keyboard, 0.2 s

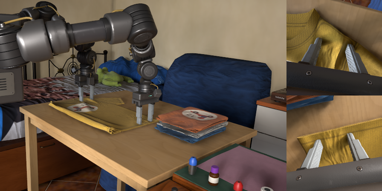R 28 399 1180, 1 100 0, -72 0 -69, 52. L -266 399 1473, 0 100 0, 73 0 69, 51. Base. Camera 1193, 1 24 97, 100 -5 0

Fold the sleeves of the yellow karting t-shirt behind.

R> a1 s1 x5 L> a2 s1 x3
